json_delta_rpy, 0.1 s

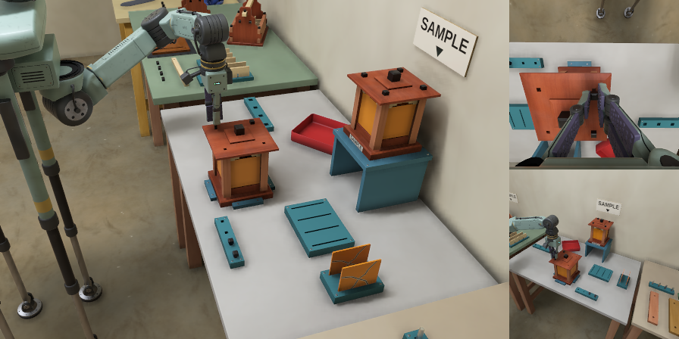R 617 -224 216, 1 0 -100, 0 100 0, 12. Base. Camera 374 -1323 859, 25 77 -59, 95 -30 2

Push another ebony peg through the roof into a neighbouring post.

{"arm": {"position": {"x": -0.2, "y": -0.4, "z": -4.3}, "grip": 0.06}}
